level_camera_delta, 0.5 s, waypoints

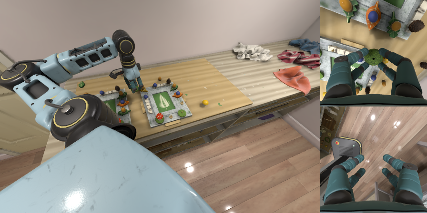R 461 374 -182, 0 100 0, 82 0 -58, 40, tips 18 -28 131, 19 28 131, -19 28 131, -19 -28 131. L -134 392 417, -1 100 1, -60 -2 80, 21, tips 19 18 130, 19 -18 130, -19 -18 130, -19 18 130. Base. Head 46 53. Camera 1344, 0 80 60, 100 0 0

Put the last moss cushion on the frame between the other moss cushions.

R500500500500500500501t500500500i500500500m500500500r500500500 L612503419499504499485t500495498i500510497m500510497r500490497 B500500500 E500500
